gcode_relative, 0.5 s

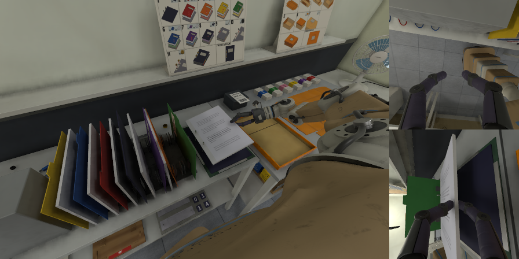R 396 -523 103, 60 66 -46, -16 -46 -88, 1, tips 0 -8 144, 0 9 147. L 318 409 348, 0 0 -100, 0 -100 0, 30, tips 0 24 146, 0 -23 147. Base. Head -37 46. Camera 82 -49 605, 56 -41 -72, -60 -80 0

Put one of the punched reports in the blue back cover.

T1 G91 G1 X-0.1 Y1.3 Z-27.6 A-3.8 B0.9 C0.5 S0.0
T2 G91 G1 X0.0 Y0.0 Z0.0 A0.0 B0.0 C0.0 S30.3
